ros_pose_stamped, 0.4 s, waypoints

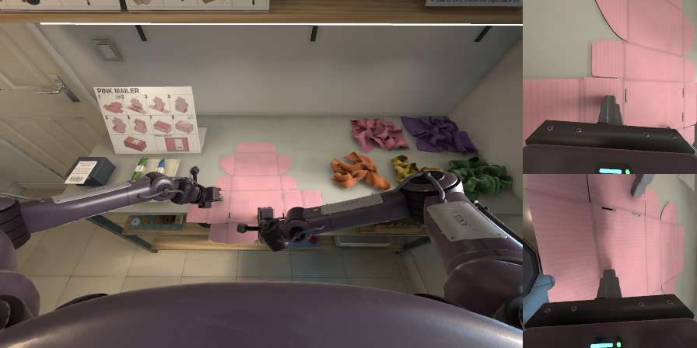R 411 6 868, 57 21 -80, 81 1 58, 0. L 495 170 868, 34 -38 -86, -6 -92 38, 0. Base. Head 0 54. Camera 127 1 1561, 58 0 -82, 0 -100 0
right_pose: {position: {x: 0.4112, y: 0.0056, z: 0.8677}, orientation: {x: 0.644, y: 0.695, z: 0.285, w: 0.145}}
right_gripper: {position: 0.0000}
left_pose: {position: {x: 0.4955, y: 0.1704, z: 0.8683}, orientation: {x: 0.965, y: 0.004, z: 0.174, w: 0.198}}
left_gripper: {position: 0.0000}
base: {forward: 0.0000, left: 0.0000, turn_left: 0.000}
head: {pan: 0.000, tilt: 0.951}

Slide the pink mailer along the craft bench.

right_pose: {position: {x: 0.4112, y: 0.0056, z: 0.8637}, orientation: {x: 0.651, y: 0.691, z: 0.280, w: 0.142}}
left_pose: {position: {x: 0.4955, y: 0.1754, z: 0.8783}, orientation: {x: 0.965, y: 0.004, z: 0.176, w: 0.192}}
left_gripper: {position: 0.0004}
base: {forward: -0.0001, left: -0.0002, turn_left: 0.000}
